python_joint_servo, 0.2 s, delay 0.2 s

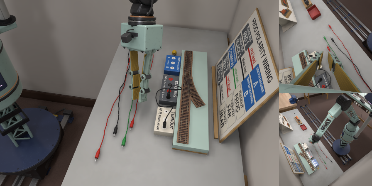R joints -37 42 104 -43 41 -16, 741 351 976, 30 -33 -89, -95 -2 -31, 24. Torso joints 157. Base. Camera 1155 -53 1595, -49 48 -73, 70 72 0
arm.servo_j([-0.650, 0.724, 1.819, -0.755, 0.707, -0.272])
arm.gripper.move(0.024)
torso.move(0.157)
base.move(0.000, 0.000, 0.000)

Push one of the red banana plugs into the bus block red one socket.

arm.servo_j([-0.705, 0.804, 1.797, -0.939, 0.872, -0.316])
